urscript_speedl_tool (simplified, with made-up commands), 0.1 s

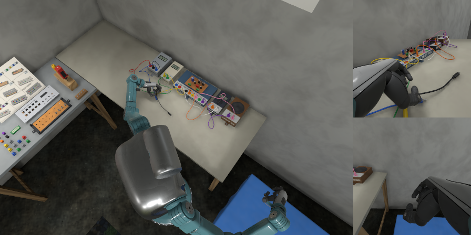R 455 1266 175, -24 86 44, 88 0 47, 9, tips 17 30 107, 18 64 108, 6 43 74. L -200 1464 916, 35 85 -39, -86 13 -49, 10, tips 18 -29 107, 18 -65 108, 6 -43 74. Base. Camera 1527, -3 90 44, 100 3 0

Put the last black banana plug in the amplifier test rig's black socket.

right: speedl(in_tool([0.000, 0.000, 0.000, 0.00, 0.00, 0.00]), a=5)
right: rq_move(231)
right: set_thumb([0.000, 0.000, 0.000])
right: set_index([0.000, 0.000, 0.000])
right: set_middle([0.000, 0.000, 0.000])
left: speedl(in_tool([0.165, 0.008, 0.111, 0.10, -0.07, -0.57]), a=5)
left: rq_move(229)
left: set_thumb([0.000, 0.000, 0.000])
left: set_index([0.000, 0.000, 0.000])
left: set_middle([0.000, 0.000, 0.000])
set_base([0.000, 0.000, 0.00])
